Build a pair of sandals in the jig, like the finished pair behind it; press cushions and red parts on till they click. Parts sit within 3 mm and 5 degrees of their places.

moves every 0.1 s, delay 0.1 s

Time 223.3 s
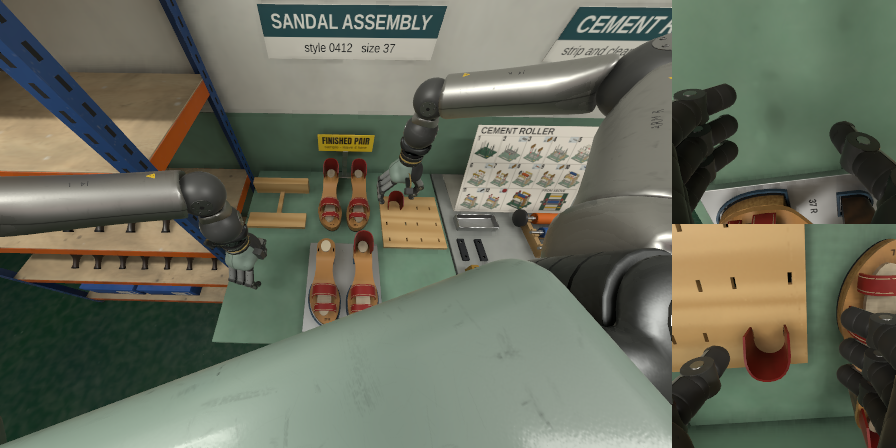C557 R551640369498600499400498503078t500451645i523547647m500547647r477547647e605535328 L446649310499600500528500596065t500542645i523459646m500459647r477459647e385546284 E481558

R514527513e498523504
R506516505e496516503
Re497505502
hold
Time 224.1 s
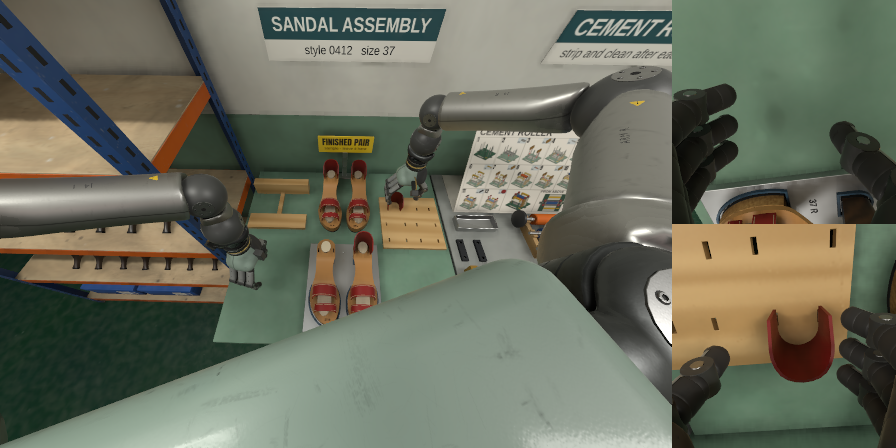C557 R559652377498600500400498504078t500451645i523547647m500547647r477547647e604544329 L446650310499600500528500596065t500542645i523459646m500459647r477459647e385547284 E481558

hold
R498498498
R497498498
hold
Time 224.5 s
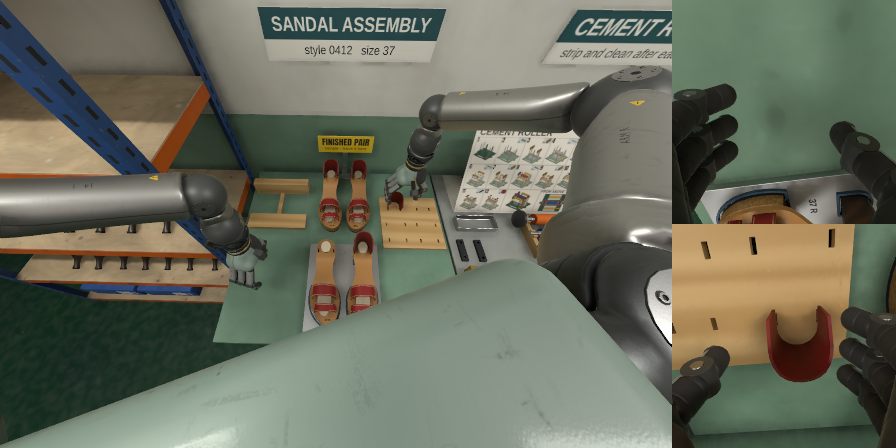C557 R558652376498600500400498504078t500451645i523547647m500547647r477547647e604544329 L446650310499600500528500596065t500542645i523459646m500459647r477459647e385547284 E481558

R499499498
hold
hold
R496505501t500503500i500497500m500497500r500497500
R492512502501500499500t500505500i500496500m500496500r500495500
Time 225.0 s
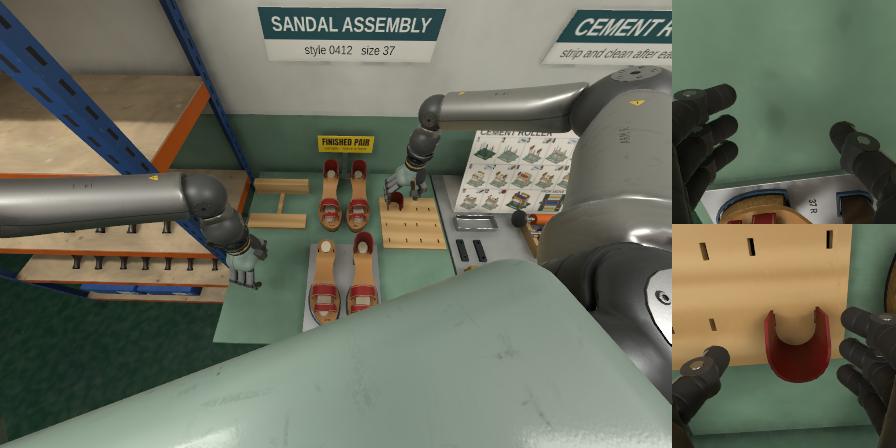C557 R558652376498600500400498504078t500451645i523547647m500547647r477547647e604544329 L446650310499600500528500596065t500542645i523459646m500459647r477459647e385547284 E481558

R493517501i500496500m500496500
R497519500t500501500i500499500m500500499r500499500 L499500499
R500517499t500506500i500497500m500498500r500498500
R501513499t500500499i500499500r500499500
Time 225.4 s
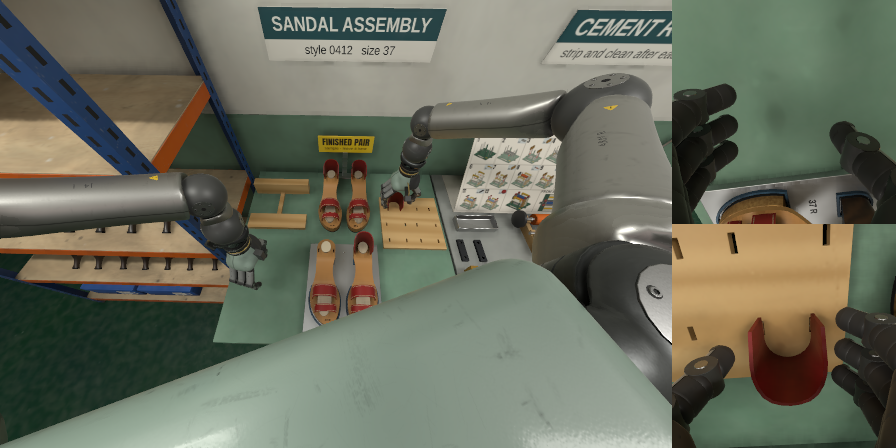C557 R556660377499600500400499504071t500455645i523543647m500544647r477543647e601548331 L446650310499600500528500596065t500542645i523459646m500459647r477459647e385547284 E481558

R500506499t500502500m500498500r500498500
R499502498t500499500r500500499
Rr500501500
Rr500501500
Rt500502500i500498500m500498500r500498500
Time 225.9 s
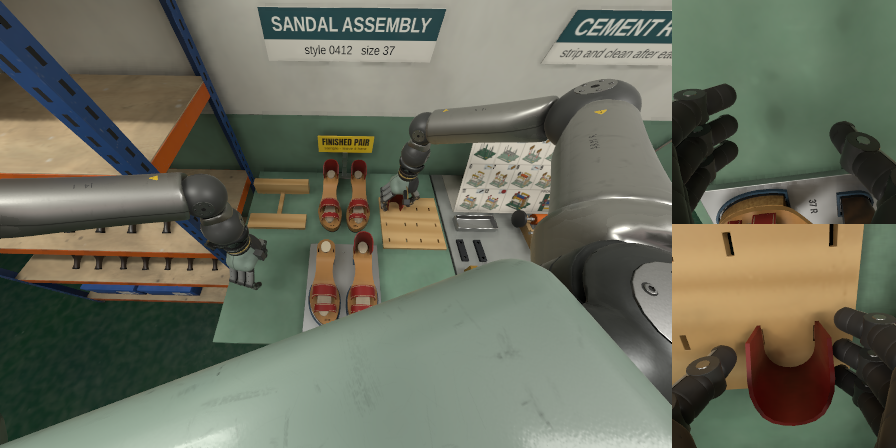C557 R556663377499600500400499504068t500456645i523542647m500542647r477542646e600550332 L446650310499600500528500596065t500542645i523459646m500459647r477459647e385547284 E481558

R500499499t500505500i500495500m500495500r500494500
Rt500509500i500492500m500492500r500490500
Rt500511500i500489500m500489500r500489500
Rt500512500i500488500m500488500r500488500
Rt500512500i500488500m500501500r500489500
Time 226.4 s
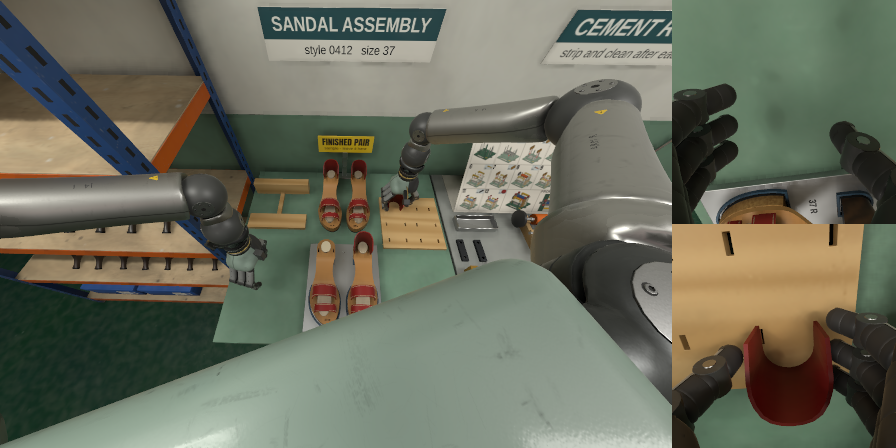C557 R556663377499600500400499504055t500463645i523535647m500536647r477534647e600550332 L446650310499600500528500596065t500542645i523459646m500459647r477459647e385547284 E481558

Rt500506498i500498499m500496499r500498499
Rt500521493i500493497m500487497r500491497
Rt500534485i500488495m500477494r500482494
Rt500536484i500485495m500476494r500479494
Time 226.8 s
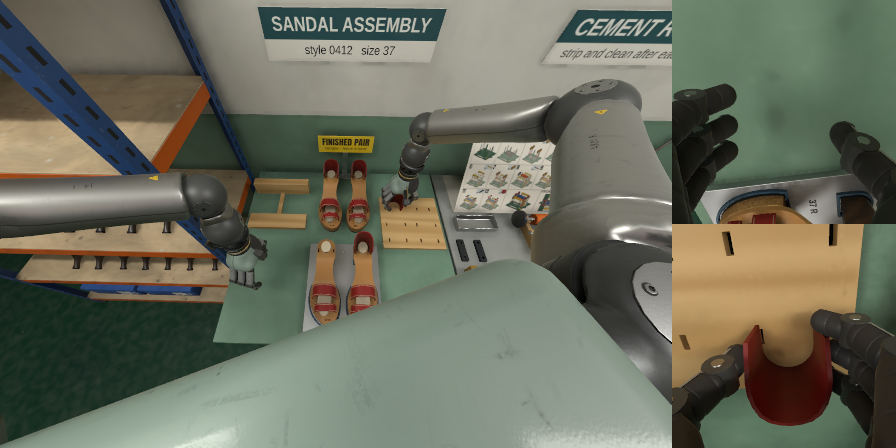C557 R556663377499600500400499504050t500468645i523527646m500536647r477532647e600550332 L446650310499600500528500596065t500542645i523459646m500459647r477459647e385547284 E481558

R499499499t500537483i500487496m500471492r500475493
Rt500535485r500473493
Rt500534485m500469492
R499497499i500499500
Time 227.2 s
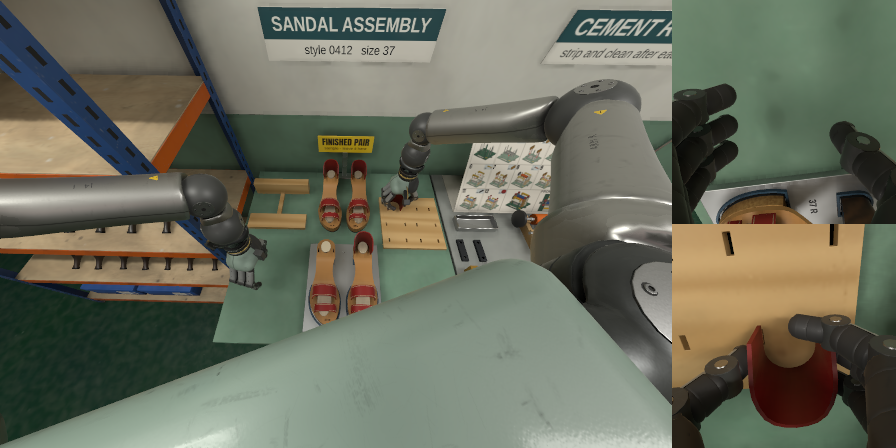C557 R556663377499600500400499504047t500472643i523511641m500537647r477532646e600550332 L446650310499600500528500596065t500542645i523459646m500459647r477459647e385547284 E481558

R499494498
R499486498
R496478496
R487470488
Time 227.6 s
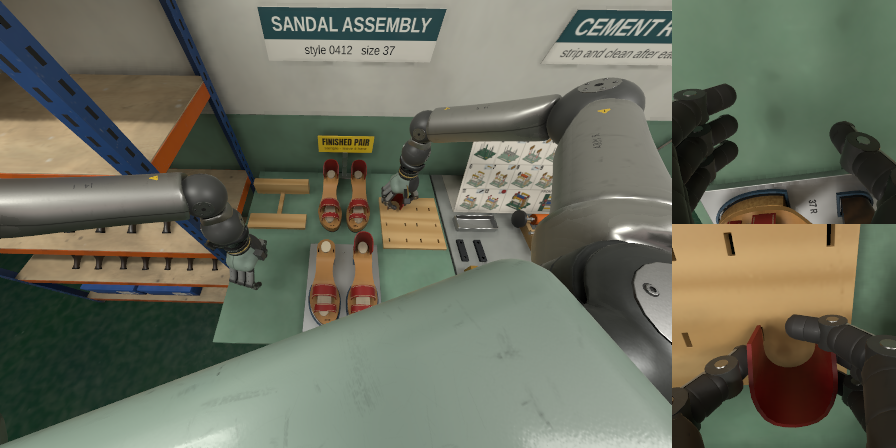C557 R556661377499600500400499504047t500472643i523510641m500537647r477532647e600549331 L446650310499600500528500596065t500542645i523459646m500459647r477459647e385547284 E481558

R476467479e500485500
R468469473e495484503
R464473469
R461478467
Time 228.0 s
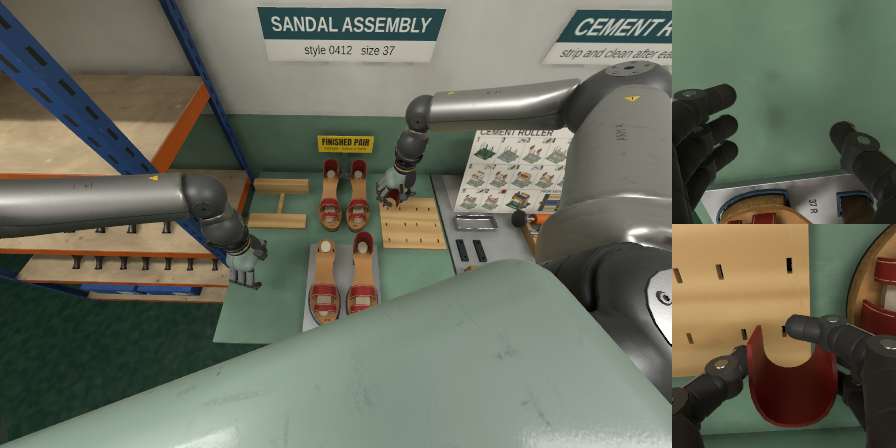C557 R547648370499600501400499504047t500472643i523510641m500537647r477532647e601543331 L445650310499600500528500596065t500542645i523459646m500459647r477459647e385547284 E481558

R460481466
R460483465
R459484464499500501500e473492512
R459487464e471492512
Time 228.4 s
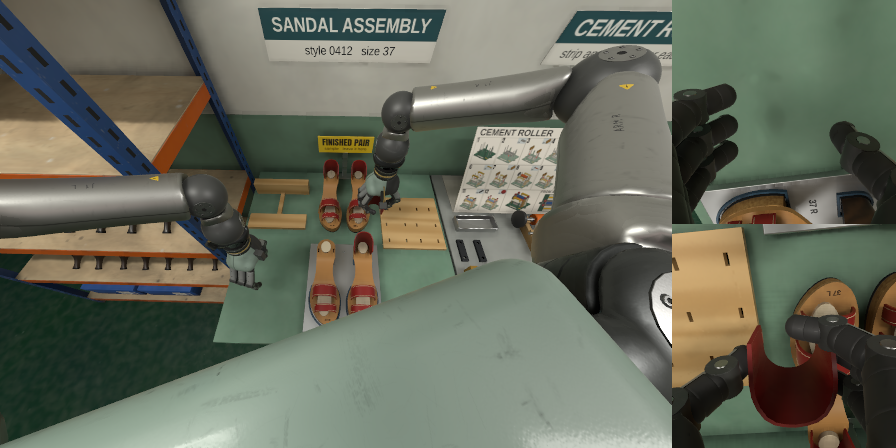C557 R530639355500600501400500504047t500472643i523510641m500537647r477532647e595540334 L446651310499600500528500596065t500542645i523459646m500459647r477459647e385547284 E481558

R458489464e465491513
R457491464e458487513
R457492464e455487512
R459497464e453495510
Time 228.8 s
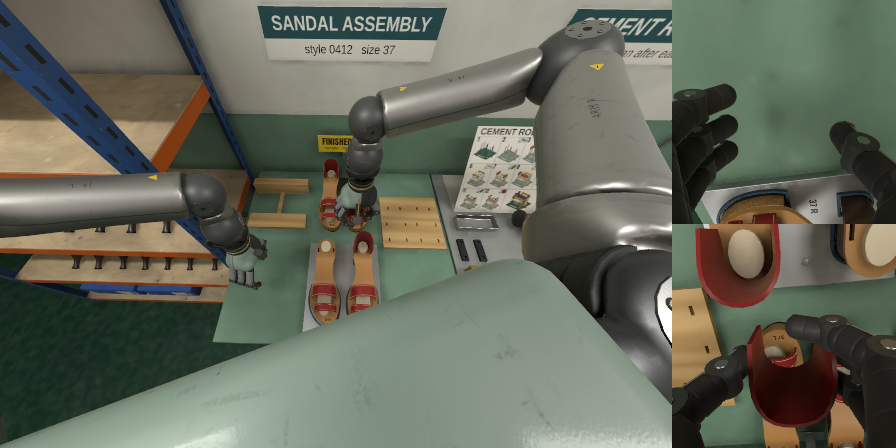C557 R513634340499600500400499504047t500472643i523510641m500537647r477532647e581535340 L446650310499600500528500596065t500542645i523459646m500459647r477459647e385546284 E481558

R463502467e457503508
R471508473e465507506
R482511483
R492508492t500533486r500473492
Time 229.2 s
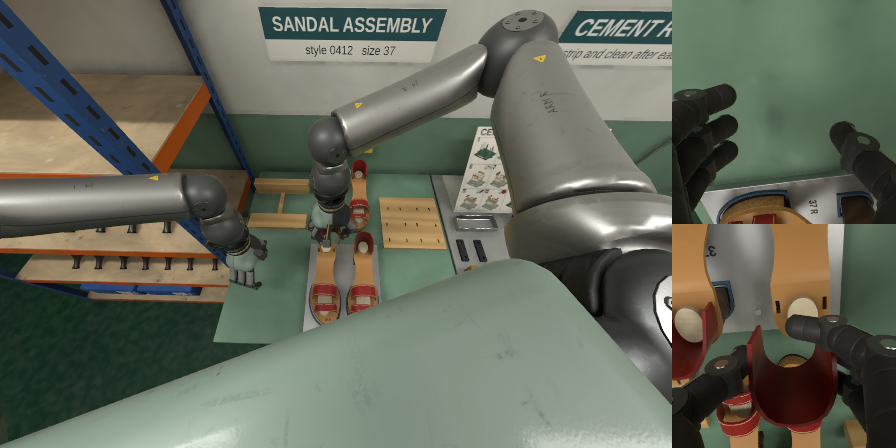C557 R497636327500600500400500504047t500472643i523510641m500537647r477532647e562535344 L446650310499600500528500596065t500542645i523459646m500459647r477459647e386547284 E481558

hold
hold
hold
hold
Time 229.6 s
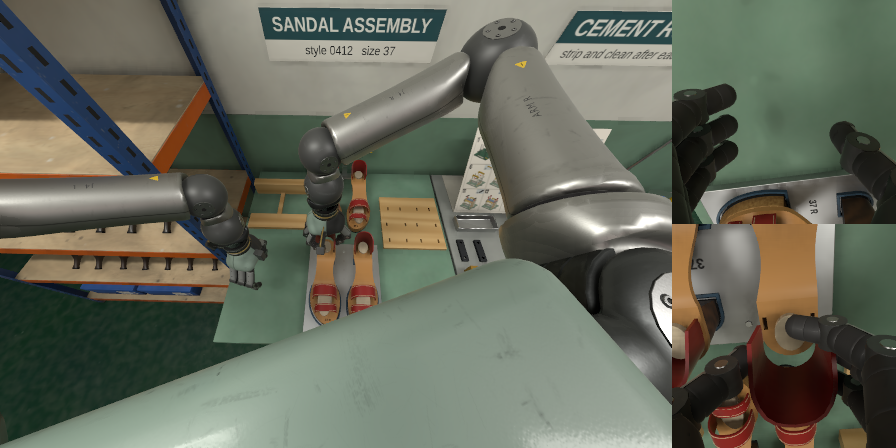C557 R495638325499600499400499504047t500472643i523510641m500537647r477532647e559536344 L446651310499600500528500596065t500542645i523459646m500459647r477459647e385547284 E481558

hold
R501500499
R502500500
hold
hold
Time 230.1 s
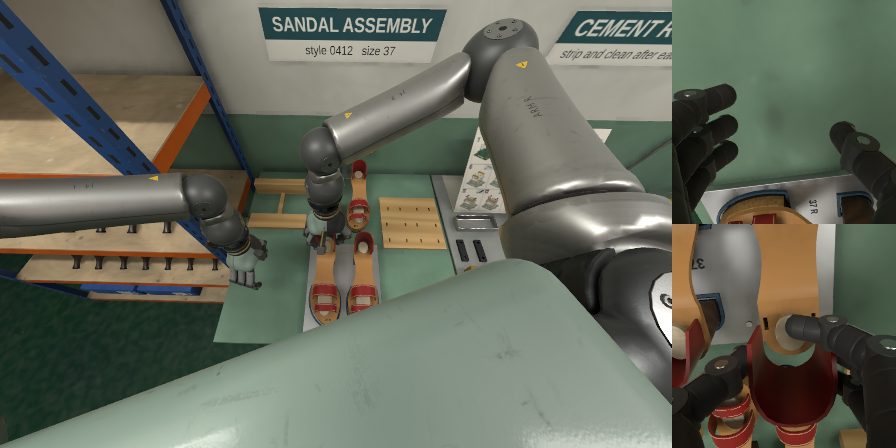C557 R495638325499600499400499504047t500472643i523510641m500537647r477532647e560536344 L446651310499600500528500596065t500542645i523459646m500459647r477459647e386547284 E481558

hold
R500504499501498501500
R499509499501497502500
R500511499501498502500
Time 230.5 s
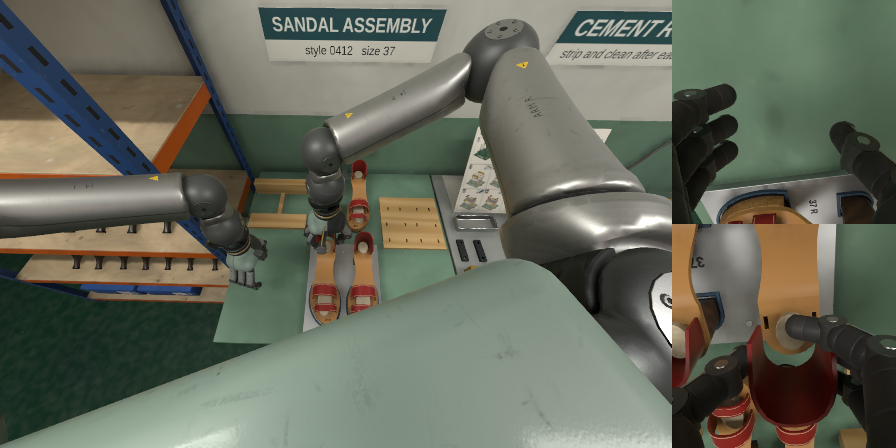C557 R495639325499600500400499503047t500472643i523510641m500537647r477532647e560537344 L446651310499600500528500596065t500542645i523459646m500459647r477459647e386547284 E481558

R500510499501499501500
R500508499
R500506499
R501504499
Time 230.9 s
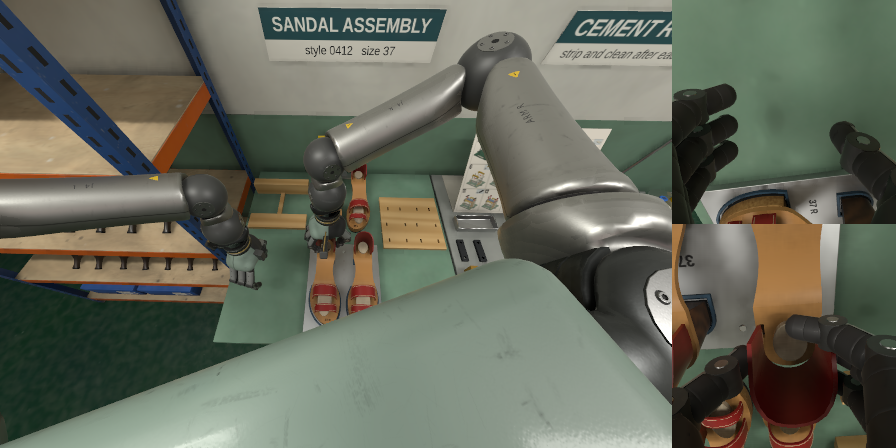C557 R495643325497600501400497501047t500472643i523510641m500537647r477532647e560540344 L446651310499600500528500596065t500542645i523459646m500459647r477459647e385547284 E481558

R501503499
R501503499
R500503499
hold
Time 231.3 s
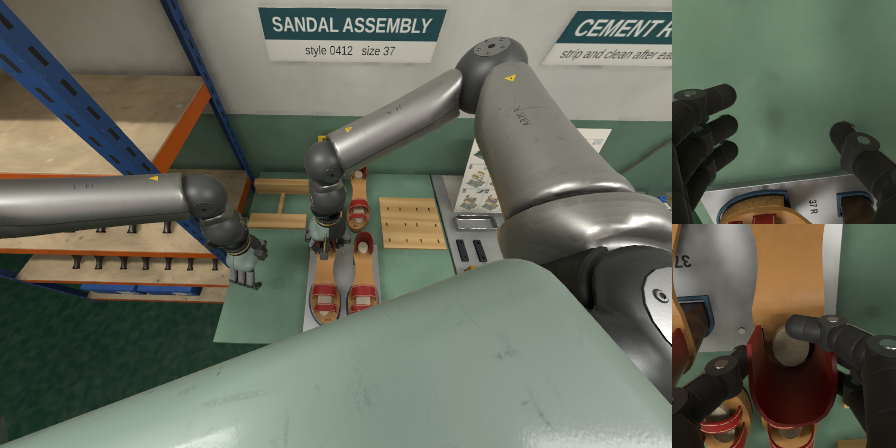C557 R495645325497600501400497501047t500472643i523510641m500537647r477532647e560542344 L446651310499600500528500596065t500542645i523459646m500459647r477459647e385547284 E481558

Rt500533487r500472491
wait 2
R501505499
R501509499
R501512499
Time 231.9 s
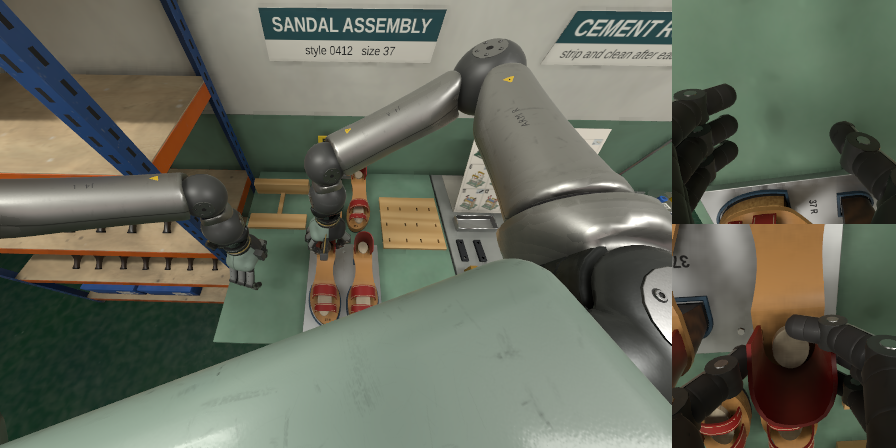C557 R495646326497600501400497501047t500471643i523510641m500537646r477532646e560542345 L446651310499600500528500596065t500542645i523459646m500459647r477459647e385547285 E481558

R501514499t500536484m500473494r500476494
R501517499
R501518499
R501518499
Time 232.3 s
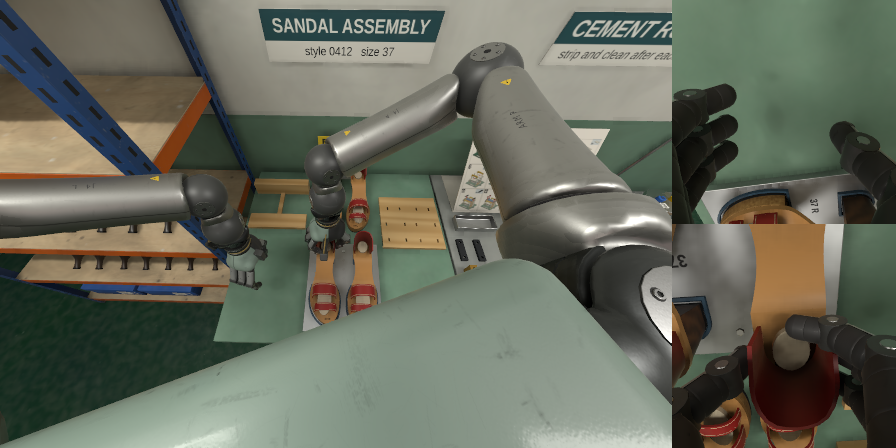C557 R494647327496600502400496501047t500473643i523510641m500538646r477533646e559543346 L446651311499600500528500596065t500542645i523459646m500459647r477459647e385547286 E481558

R499500501500500500500
R499500501
L500499500
hold
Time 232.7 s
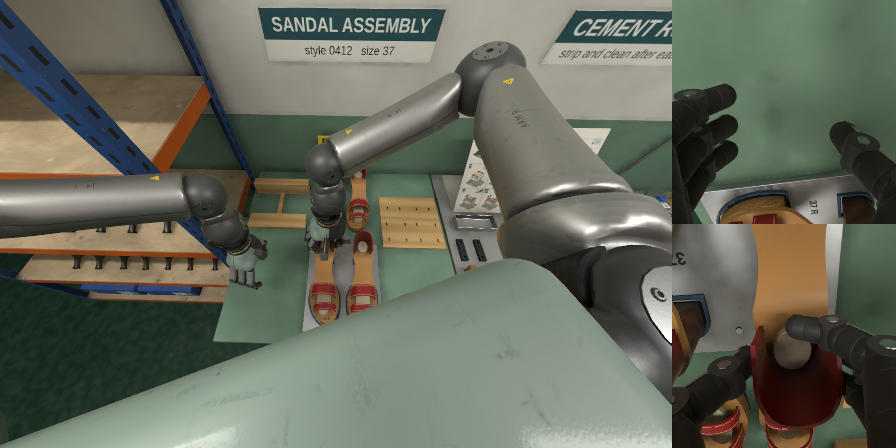C557 R494646326496600502400496500047t500475642i523510641m500539647r477535647e560543345 L446651310499600500528500596065t500542645i523459646m500459647r477459647e385547285 E481558

hold
R500502500
R500501500
R500500499
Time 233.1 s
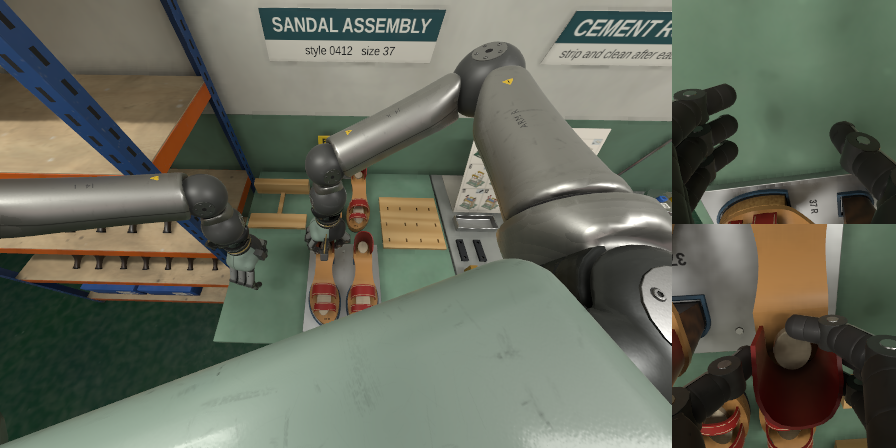C557 R494646326496600502400496500047t500475642i523510641m500540647r477535647e560543345 L446651310499600500528500596065t500542645i523459646m500459647r477459647e385547285 E481558

R501499499
Rt500525490m500477496r500479495
Rt500509497m500492499r500492499
R500498499t500499500m500500501r500500501
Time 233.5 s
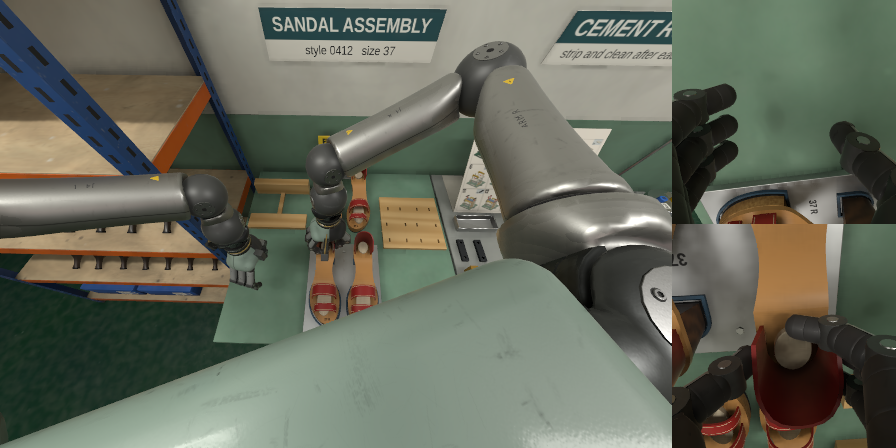C557 R495646326496600502400496501047t500475642i523510641m500540647r477535647e560543344 L446651310499600500528500596065t500542645i523459646m500459647r477459647e386547285 E481558

Ri500501500m500501500r500501500
Ri500502500
Rt500500499m500500499r500500499
Rt500498500i500504501m500502500r500502500
Rt500491501i500512503m500506500r500506500
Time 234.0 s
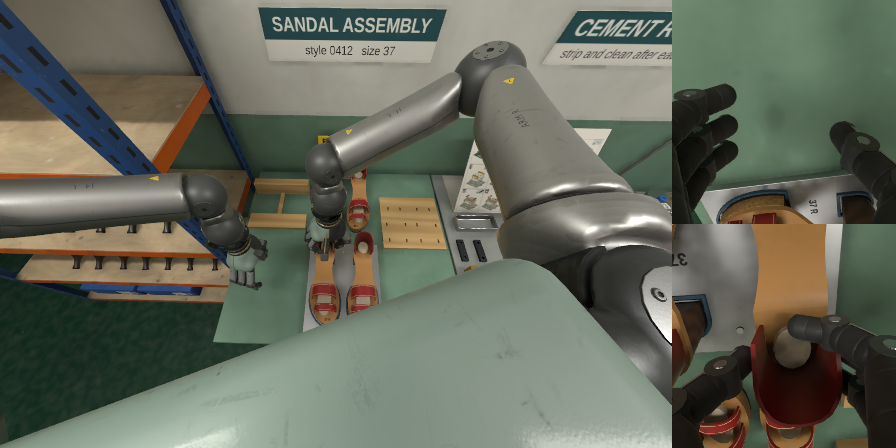C557 R495646326496600502400496501052t500472643i523512641m500542647r477537647e560543344 L446651310499600500528500596065t500542645i523459646m500459647r477459647e386547284 E481558

Rt500485502i500521505m500509500r500509500
Rt500485502i500524505m500506500r500506500
R501498499t500491501i500518502m500502499r500502499
R501490499t500497501i500511501m500499500r500499500
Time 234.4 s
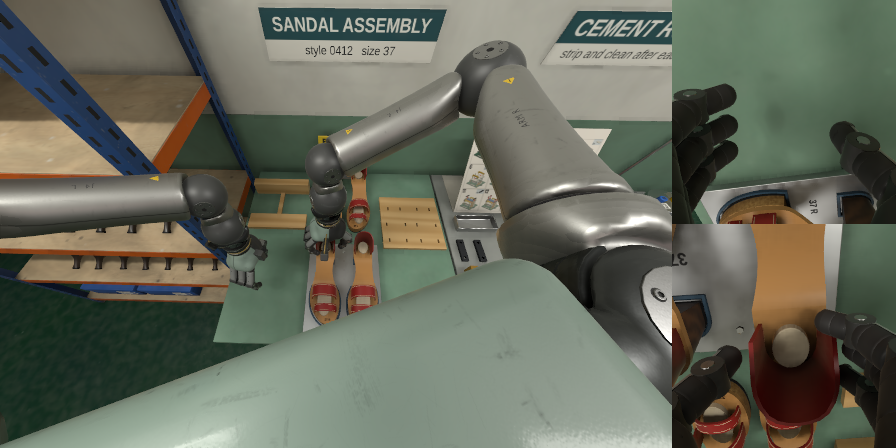C557 R495646326496600502400496501073t500459645i523533646m500549647r477544647e560543344 L446651310499600500528500596065t500542645i523459646m500459647r477459647e386547284 E481558

R500481499m500498500r500498500
R500476499m500497500r500497500
R500474499500498500500m500497500
R500477499500490499500i500501500m500497500
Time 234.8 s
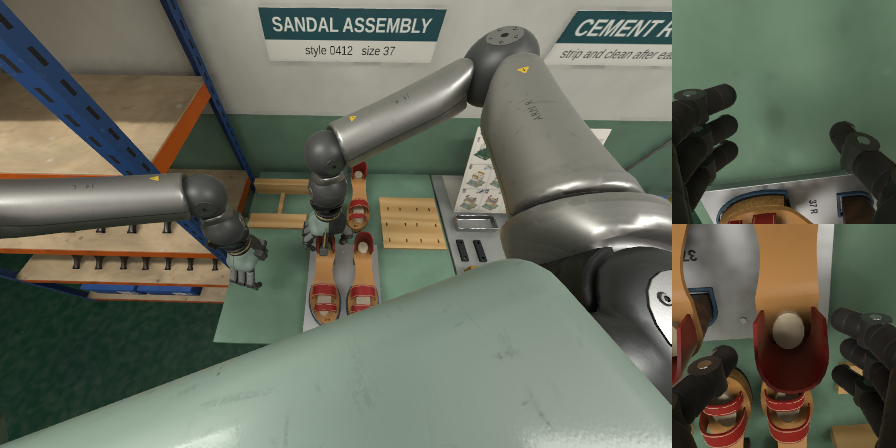C557 R495638326496600502400496500072t500457645i523540647m500547647r477542647e561538344 L446651310499600500528500596065t500542645i523459646m500459647r477459647e386547284 E481558

R500480500500480498500m500497500e498482498
R500486499500473498500m500497500e497484498
R500490499500469498500m500497500
R500494499499469498500m500497500
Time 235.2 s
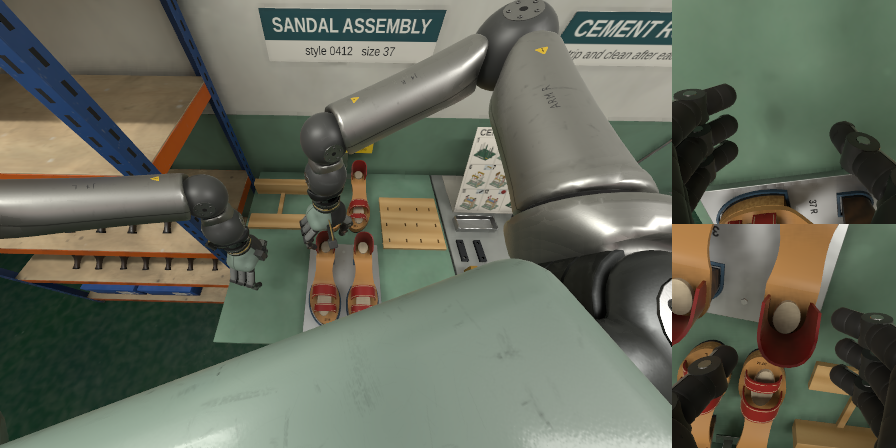C557 R495631326498600501405498469068t500457645i523540647m500544647r477541647e561531343 L446651310499600500528500596065t500542645i523459646m500459647r477459647e386547285 E481558

R500497499499471498500
R500501499500477498500
R500503499500484499500
R500502499500491500500
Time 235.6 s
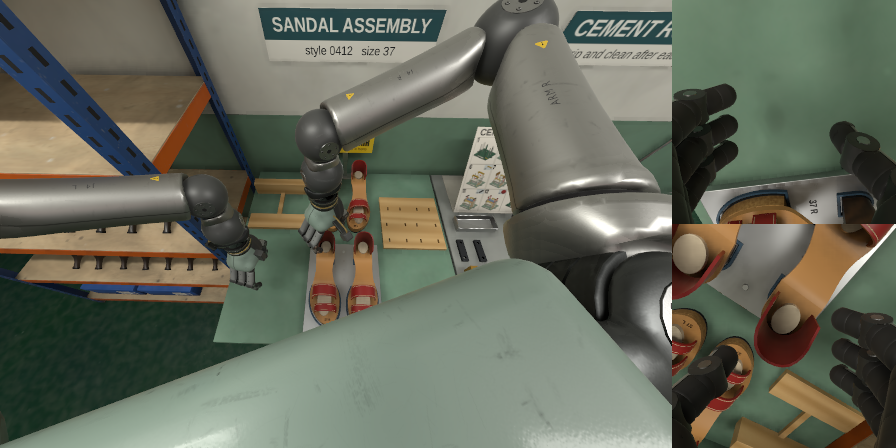C557 R495630326500600500424500435066t500457645i523541647m500542647r477541647e559529343 L446651310499600500528500596065t500542645i523459646m500459647r477459647e386547284 E481558

R501501499
hold
hold
R510492499500498500500
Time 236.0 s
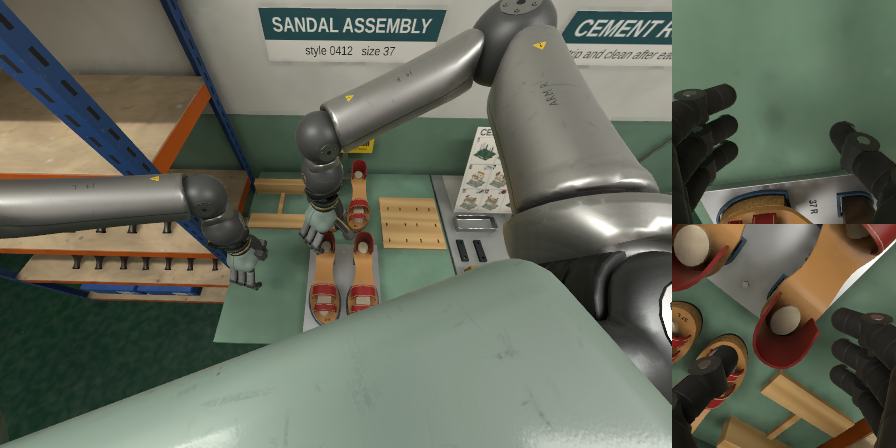C557 R495631326500600500427500431066t500457645i523541647m500542647r477541647e559530343 L446651310499600500528500596065t500542645i523459646m500459647r477459647e386547284 E481558

R521486500500496500500e523489496
R537487501500492500500e538489493
R549491501500489500500e551495490
R555496502500488500500e557501486
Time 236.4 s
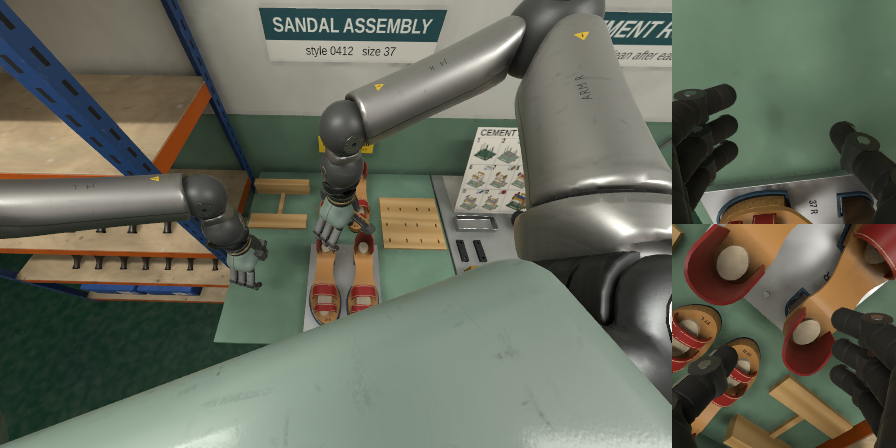C557 R506626326500600500434500425066t500457645i523541647m500542647r477541647e570526341 L446651310499600500528500596065t500542645i523459646m500459647r477459647e386547284 E481558

R557500502500488499500e558505482
R556503502500488499500e558507477
R556506501500488499500e559511472
R554509501500488499500e556515469
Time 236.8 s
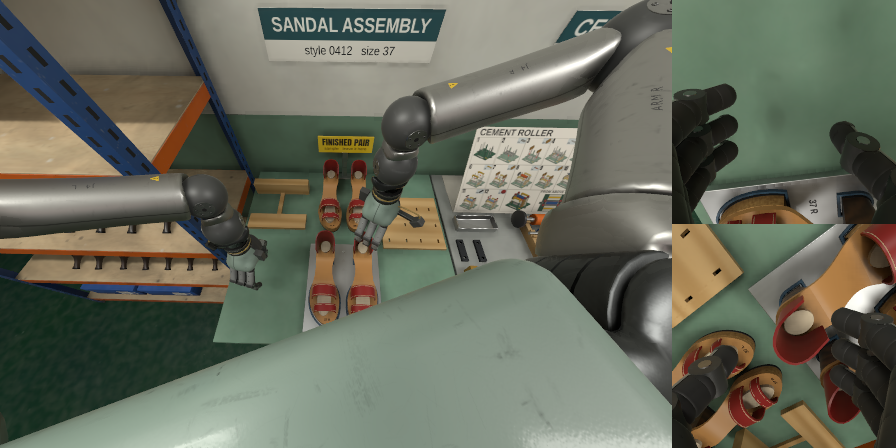C557 R530627328500600500448500414066t500457645i523541647m500542647r477541647e595528333 L446651310499600500528500596065t500542645i523459646m500459647r477459647e385547284 E481558

R550512501500489499500
R538515501500491499500
R524515500500494499500
R511510500
